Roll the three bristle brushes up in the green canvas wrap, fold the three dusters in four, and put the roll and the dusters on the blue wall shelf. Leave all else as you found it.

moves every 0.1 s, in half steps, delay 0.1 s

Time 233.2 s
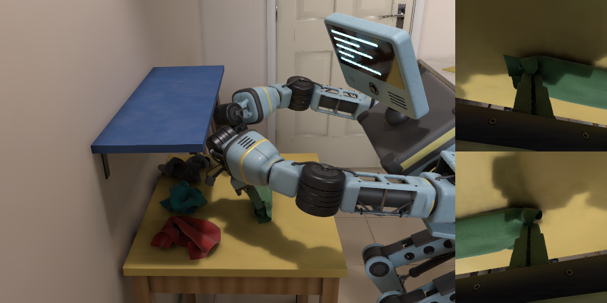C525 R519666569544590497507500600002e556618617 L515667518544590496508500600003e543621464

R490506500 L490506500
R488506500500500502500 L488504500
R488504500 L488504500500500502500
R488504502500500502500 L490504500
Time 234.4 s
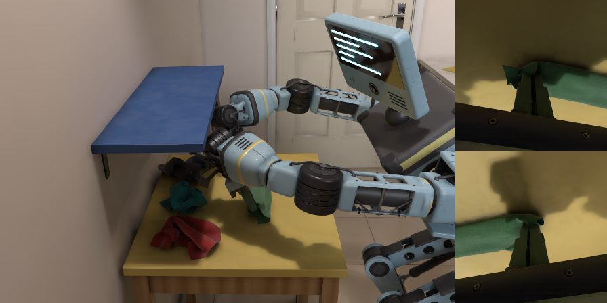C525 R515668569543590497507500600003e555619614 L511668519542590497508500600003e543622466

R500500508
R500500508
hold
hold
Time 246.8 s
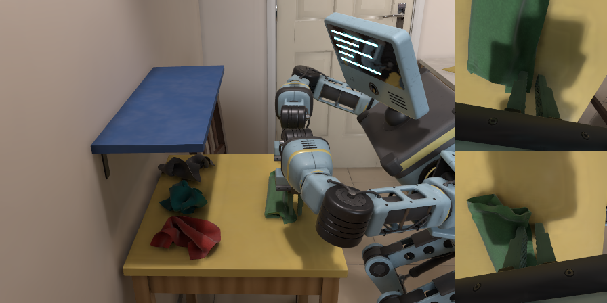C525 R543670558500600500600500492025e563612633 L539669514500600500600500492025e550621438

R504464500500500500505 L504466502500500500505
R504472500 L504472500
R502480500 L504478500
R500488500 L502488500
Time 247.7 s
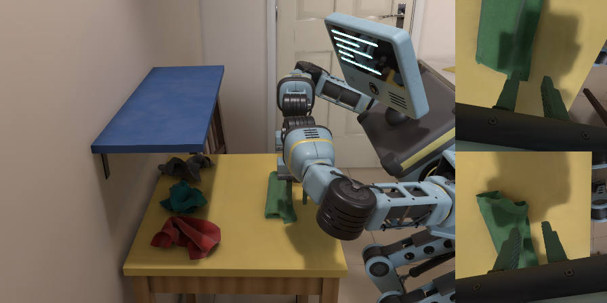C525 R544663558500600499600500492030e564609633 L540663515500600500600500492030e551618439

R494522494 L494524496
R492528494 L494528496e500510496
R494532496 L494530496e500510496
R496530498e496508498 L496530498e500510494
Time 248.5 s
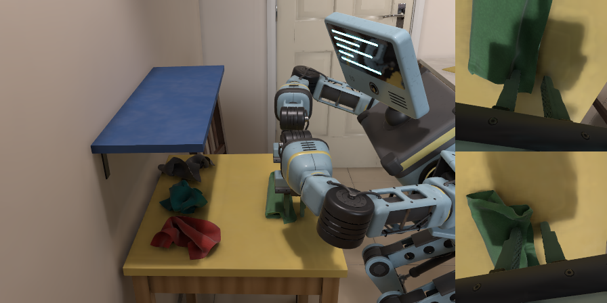C525 R542672557500600500600500492027e562613631 L539672514500600500600500492030e550622438

hold
hold
R500502500500500502500 L500502500500500502500
R498508500500500508500 L498508500500500506500
R498510500500500508500 L498510500500500508500
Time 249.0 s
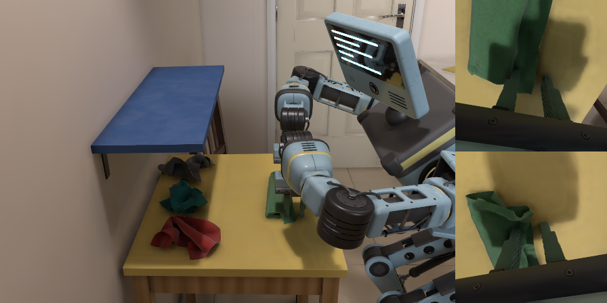C525 R542673557498600500600502492027e562613632 L538673514498600500600502492030e550622437

R498508500 L498508500
hold
hold
R498506500500500500496 L498506500500500500493
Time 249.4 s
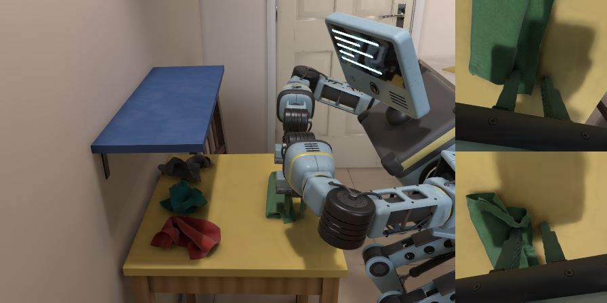C525 R542674557496600500600504492027e562613632 L538673514497600500600503492030e550622437

R496506502 L496506500
R494506502500500500495 L494506500
R492506502 L490504500500500502495
R492506500500500498495 L490504500
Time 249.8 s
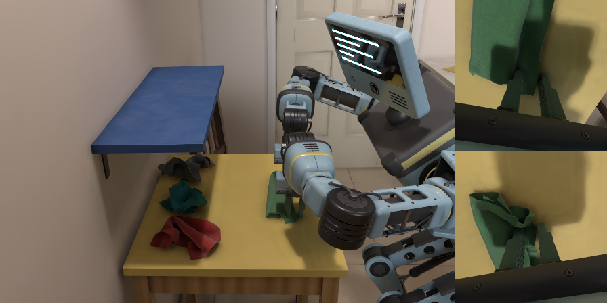C525 R541674557496600500600504492019e562613632 L538673514496600500600504492019e550622437

R492504500 L492504500500500500494
R494506500500500500495 L492506500
R494506500 L494506500500500500497
R496506502502500500497 L494504500500500500495
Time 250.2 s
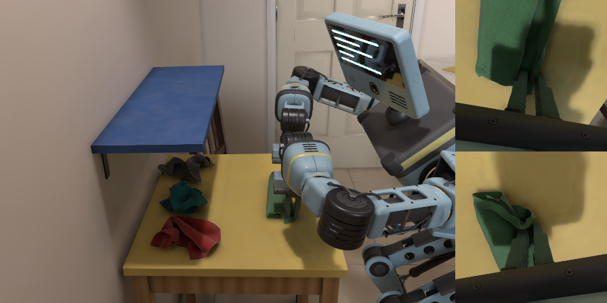C525 R540673557495600499600505492009e562613632 L536673514496600501600504492010e550622437

R494506502 L494506500
R494506500500500498497 L496506500500500498497
R494506500 L494506500
hold
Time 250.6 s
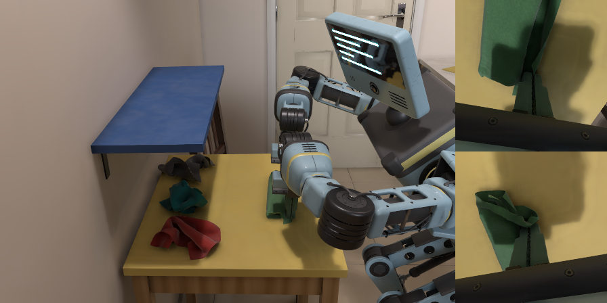C525 R539673557496600500600504492002e562613631 L536673514496600501600504492002e550623437

R496508502
L498504500
R498506502502500500504
hold
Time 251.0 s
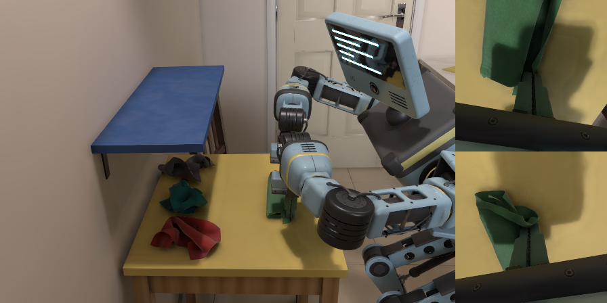C525 R538673557496600499600504492002e562613631 L535673514496600501600504492002e550623438

hold
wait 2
R500500500500500498500 L498498500
R500494500500500496500 L498488500500500498500
R498484502500500494500 L498476500498500496500
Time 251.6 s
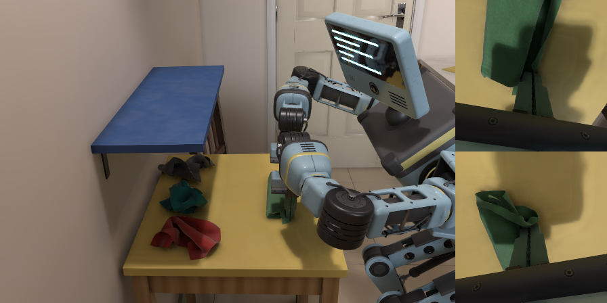C525 R538673557497600500600503492002e562613631 L535672514497600501600503492002e550622438

R498476500500500494500 L496468500498500494500
R492472502502500496500 L492464502
R488472502 L486464503500500498500
R482474503500500498500 L476466503
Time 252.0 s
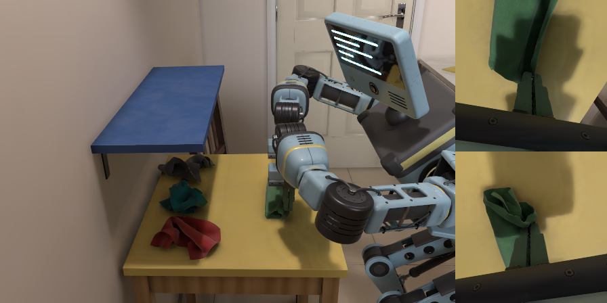C525 R537667558500600500600500492002e562611630 L533665514500600500600500492002e550619440

R476478503 L470468503
R472480505 L466470505
R472482505 L464474505
R472484503 L464480505
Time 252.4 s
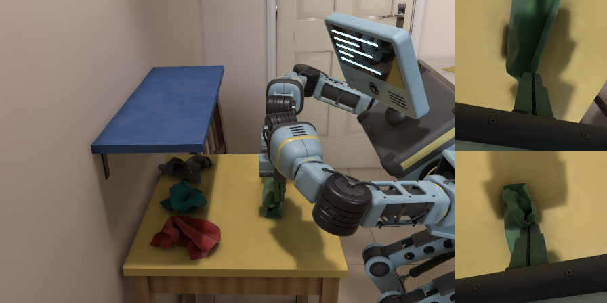C525 R532663558501600500600499492002e562611629 L527659515500600500600500492002e549617442

R470486503 L464482503500498500500e497488516
R470488503 L464486503e497488516
R474492505 L468490503
R482496503 L476494503
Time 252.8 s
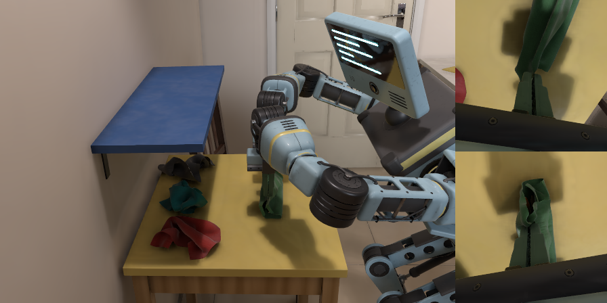C525 R526660559501600500600499492002e561610627 L519656516500600500600500493002e548615446

R488498500 L484496503
R492498500
L498500500
hold
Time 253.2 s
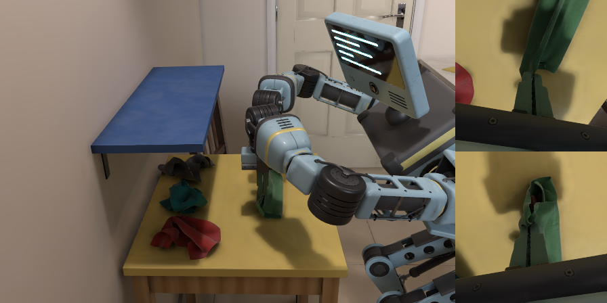C525 R523660559501600500600499492002e561610626 L517655517500600500600500493002e548615448

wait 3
R496502500500500502500 L494502500
R492506500 L488504500500500502500
R488510500500500504500 L480508501500500504500
R484512501500500506500 L474510501500500506500
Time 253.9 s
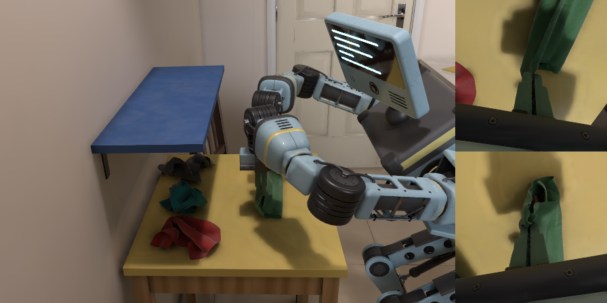C525 R522660560500600500600501492002e561610626 L515655517499600500600501493002e548615448

R482512503500500508500 L472510501500500508500
R482512503500500508500 L474510503500500508500
R486510503 L478508503
R490506500500500504500 L486506501500500502500
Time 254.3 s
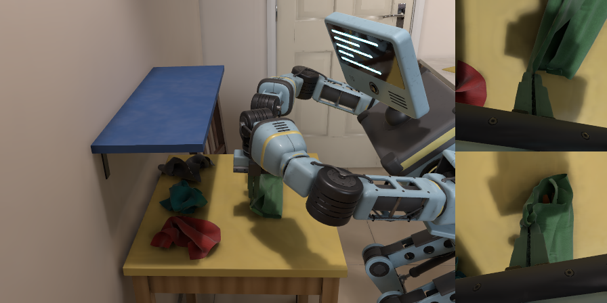C525 R518663560494600500600506492002e560612626 L509658517494600500600506493002e547617449

L492504500
L498502500500500502500
L500500500
hold
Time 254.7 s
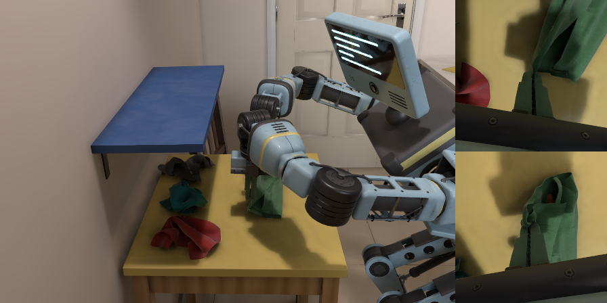C525 R518663560493600500599507492002e560612626 L508658517493600500599507493002e547617450

R500500500500500500510
R496502500500500500509 L498500500
R492502500500500500511 L496502500500500502500
R490502500500500502500 L494504500
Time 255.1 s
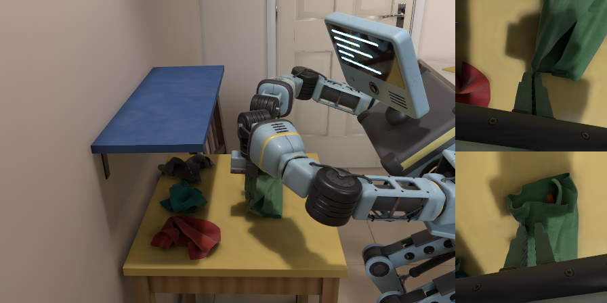C525 R517664560493600500599507492019e560612626 L507658517492600500599508493002e547617450

R492502502 L494504500500500502500
hold
R498500500
hold
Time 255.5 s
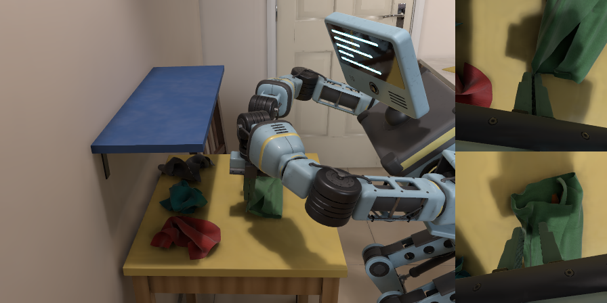C525 R516664560492600500599508492022e560612626 L507659517492600500599508493002e547617450

hold
R494504500502500502500 L496502500500500502500
R488506500502500504500 L490506500500500504500
R482510501500500506500 L486512501500500504500
R476510503500500506503 L484514501500500506500
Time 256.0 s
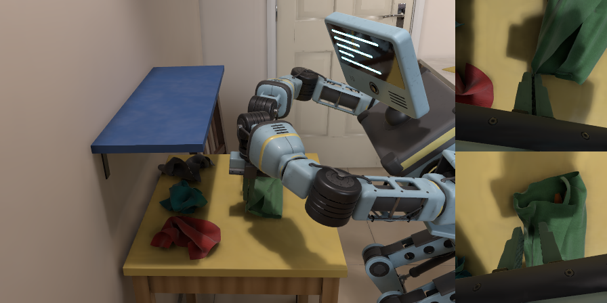C525 R515664560491600501599509492022e560612625 L506659517490600500599510493002e547618450

R470508503500500506500 L480516501500500508500
R468506501500500508500e498500492 L478520501502500508500e500502498
R468502501e498494488 L480522501502500506500
R468498501500500504500e495498486 L482520501500500504500
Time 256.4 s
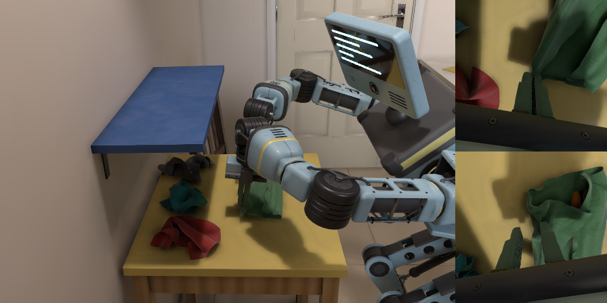C525 R509666561486599501599514492025e559613624 L502663518486599501599514493002e546619450

R472496501500500504500 L486520501
R476496503500500504503 L490518500500500502500
R484494503 L492514500
R488496500 L494508500500500502500
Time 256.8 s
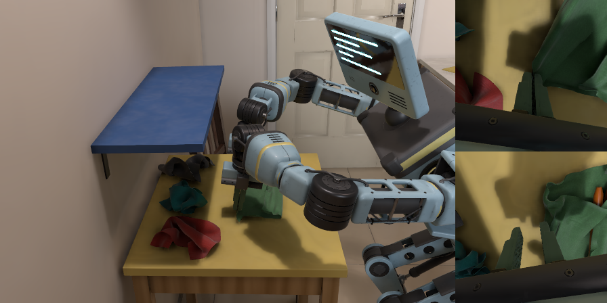C525 R503666561483599502598517493025e558613622 L499667518484599501598516493002e546621450

hold
L500502500
hold
hold
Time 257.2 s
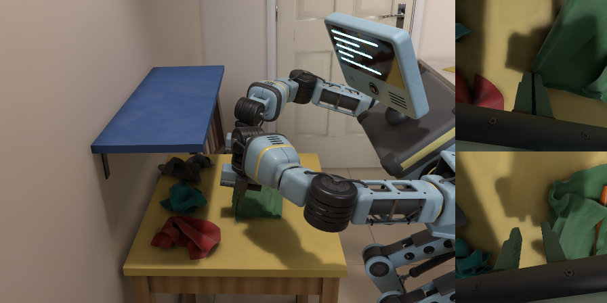C525 R501665561483598502598517493028e558613621 L498669518483599501598517493002e546621450

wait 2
R502494502500494500500
R502490502502486498500
R504486502504478498500
R508484504504472498500
